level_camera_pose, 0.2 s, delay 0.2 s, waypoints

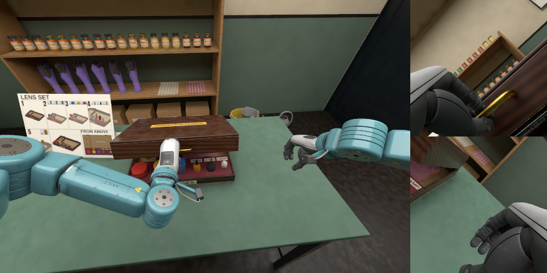R 289 412 332, 0 100 0, -8 0 100, 28, tips 15 25 125, 21 68 125, 4 68 125. L -100 387 363, -7 67 74, 6 74 -67, 0, tips 17 -39 124, 24 -48 125, 4 -44 122. Base. Head -5 42. Camera 595, 0 67 74, 100 0 0
R572603333500600500492500600028t500500500i500500500m500500500 L475597341493567574506574433000t500500500i500500500m500500500 B500500500 E500500

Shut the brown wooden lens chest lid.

L476607336493567574506574433000t503479491i496512494m500501500 E501500
